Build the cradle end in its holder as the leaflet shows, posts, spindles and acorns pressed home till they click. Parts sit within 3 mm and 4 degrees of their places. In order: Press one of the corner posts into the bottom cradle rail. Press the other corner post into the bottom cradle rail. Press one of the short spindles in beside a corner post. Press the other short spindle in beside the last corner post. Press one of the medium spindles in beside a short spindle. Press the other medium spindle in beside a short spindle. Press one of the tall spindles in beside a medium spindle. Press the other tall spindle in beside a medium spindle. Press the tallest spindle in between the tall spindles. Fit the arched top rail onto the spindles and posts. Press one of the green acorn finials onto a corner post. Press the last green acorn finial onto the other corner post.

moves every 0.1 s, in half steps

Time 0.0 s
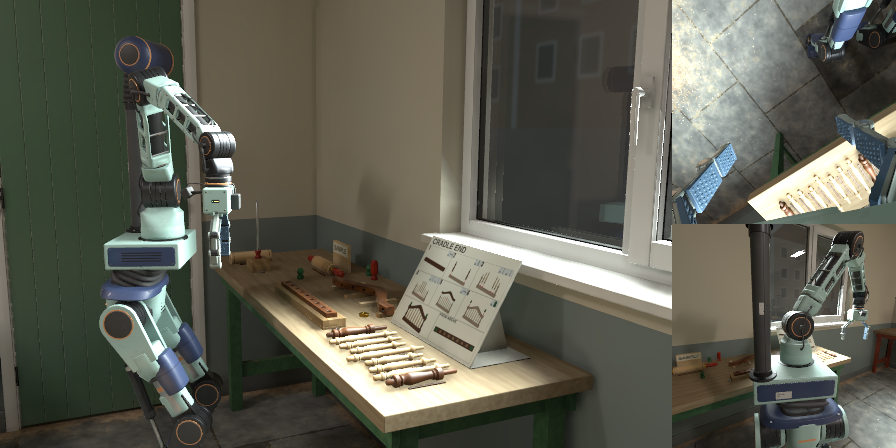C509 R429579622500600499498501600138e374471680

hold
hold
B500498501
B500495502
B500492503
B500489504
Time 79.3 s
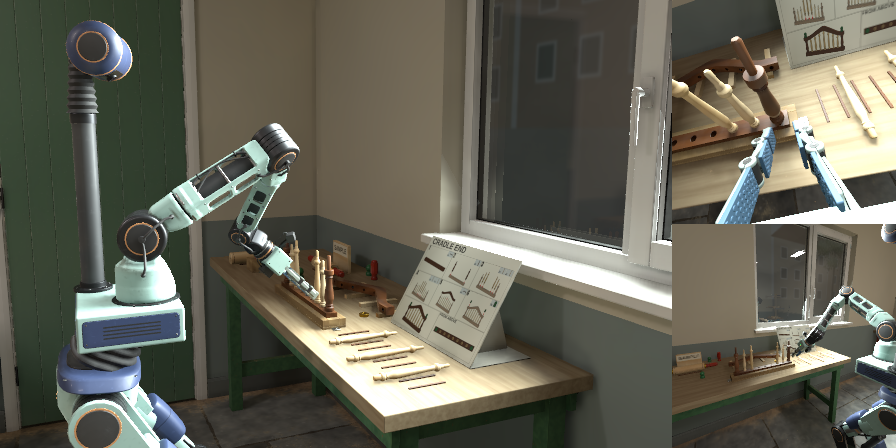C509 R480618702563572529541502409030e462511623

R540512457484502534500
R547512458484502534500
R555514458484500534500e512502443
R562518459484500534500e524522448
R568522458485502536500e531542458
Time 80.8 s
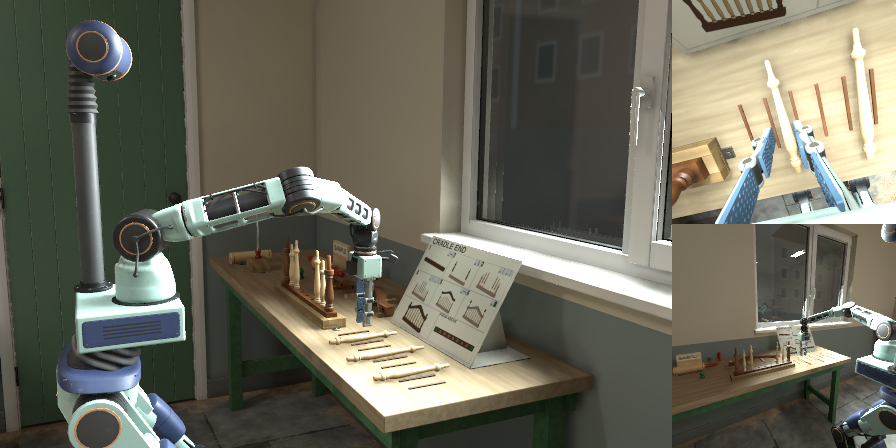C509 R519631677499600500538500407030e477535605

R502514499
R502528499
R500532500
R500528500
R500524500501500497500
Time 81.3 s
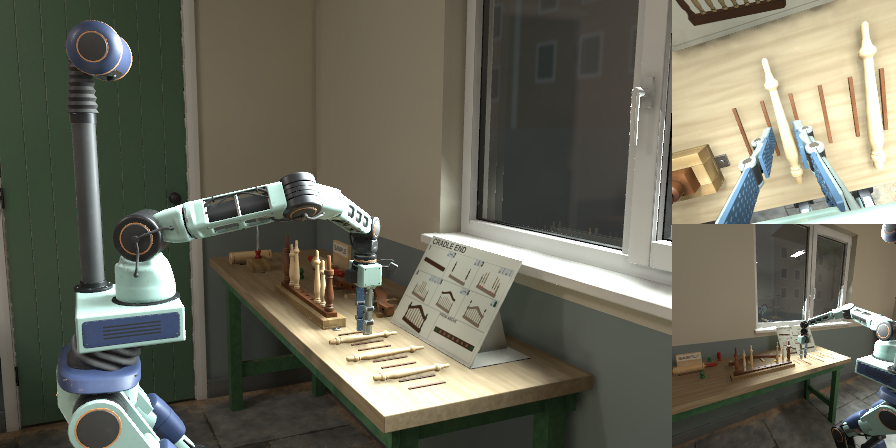C509 R520637677500600500538500407030e478538606

R500522500
R499520498
R500520500
hold
hold
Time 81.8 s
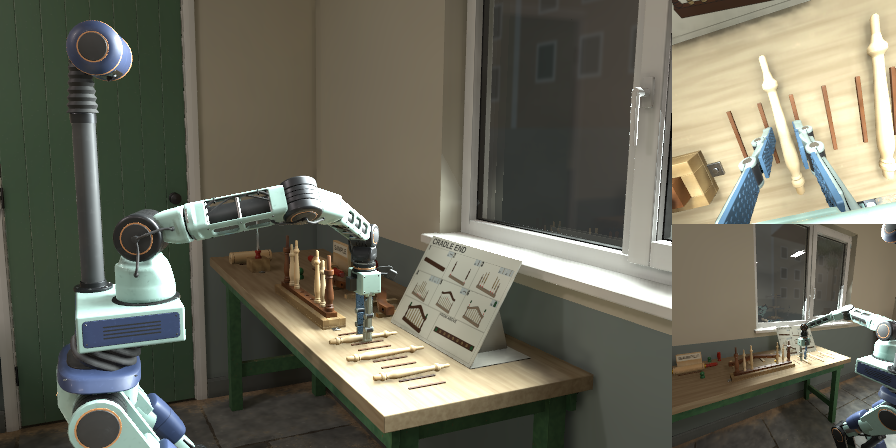C509 R520642677501600500538500407030e478540606

R500500500500500500490
R500500500500500500470
hold
hold
hold
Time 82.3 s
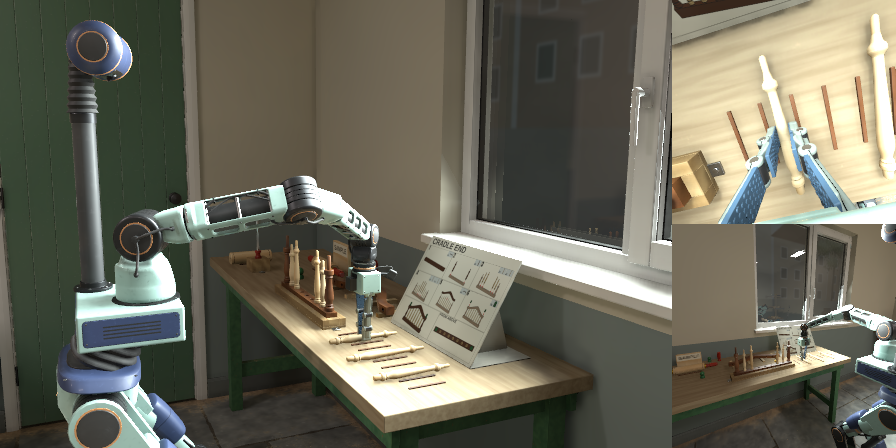C509 R520642677501600500538500407016e478540606

hold
hold
hold
R500480500501500497500
R500454500502500492500
R497424499506500485500
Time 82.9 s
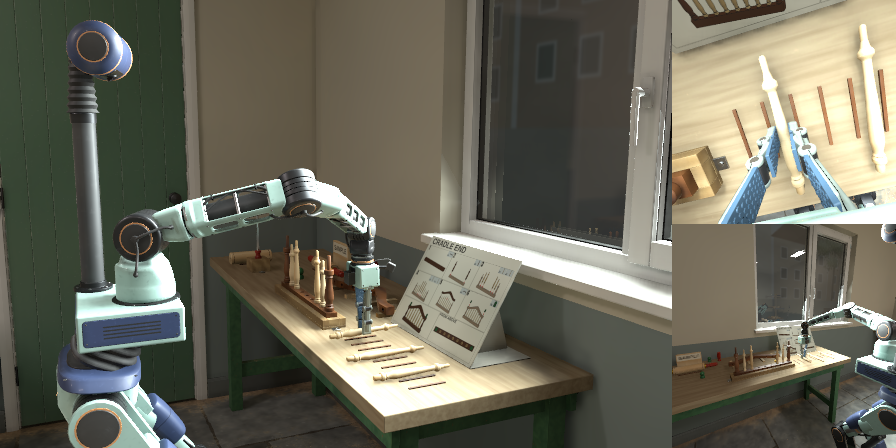C509 R520635677505600502538499407016e477536605

R491406505508500482500
R476402518510500476500e467414470
R461410533511500471500e460412481
R451418543514500467500e452410497
R445420549514500467500
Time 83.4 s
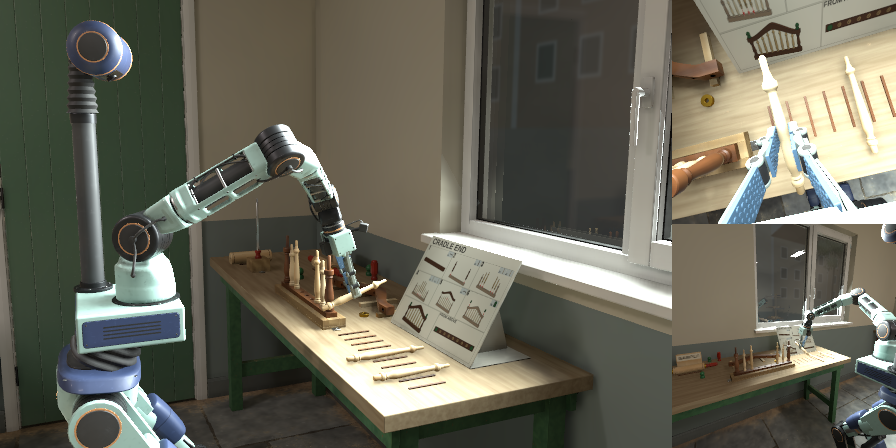C509 R510610685532594513538499407016e467512599

R443424550514500467500
R443422550514500467500
R445424549514500467500e438434528
R445428553516498466500e443448534
R445440562516498466500e453464544
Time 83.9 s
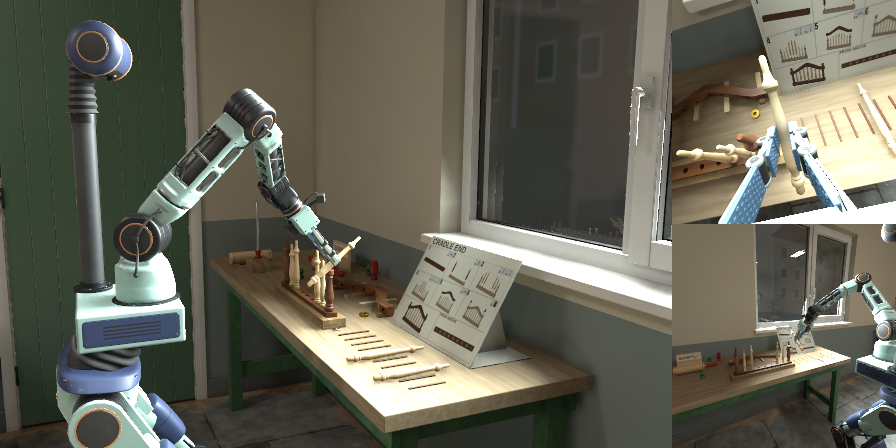C509 R495590699560576525539500408016e450492606

R445456569516496466500e470484558
R446476580517494468500e490508572
R444488588518492467500e503528588
R444498593518492467500e507544599
R443504595518490467500
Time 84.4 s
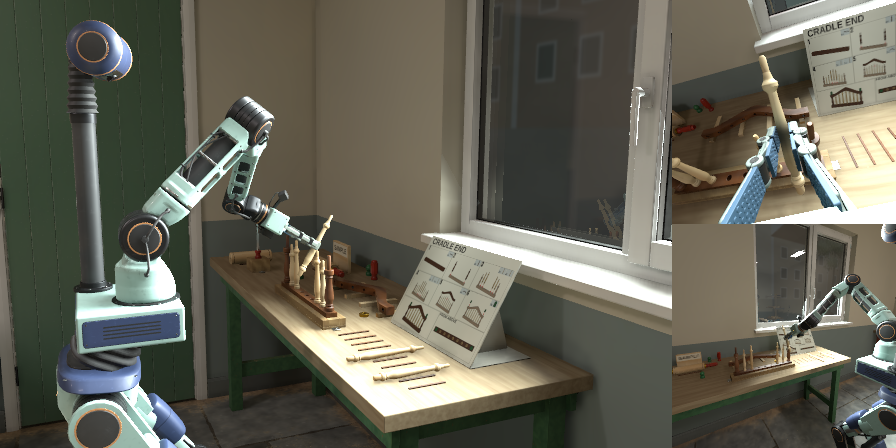C509 R480585723578549539544502410016e447495627

R443506595518490470500
R443506595518490470500
R443506595518490470500
R443506595518490467500
R445508594517490468500
